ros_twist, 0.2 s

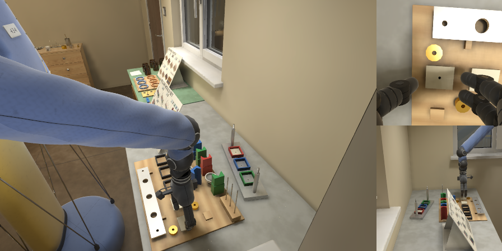R 579 -578 810, -1 0 -100, 0 100 0, 64, tips 0 -44 177, 15 43 178, -15 43 178. Base. Camera 462 -1010 1471, 27 79 -54, 94 -34 -4

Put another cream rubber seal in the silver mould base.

twist: {linear: {x: 0.006, y: -0.001, z: -0.058}, angular: {x: 0.00, y: 0.00, z: 0.00}}
gripper: {position: 0.065}
thumb: {thumb_x: 0.000, thumb_y: 0.000, thumb_z: 0.000}
index: {index_x: 0.000, index_y: 0.000, index_z: 0.000}
middle: {middle_x: 0.000, middle_y: 0.000, middle_z: 0.000}
cmd_vel: {linear: {x: 0.000, y: 0.000}, angular: {z: 0.00}}
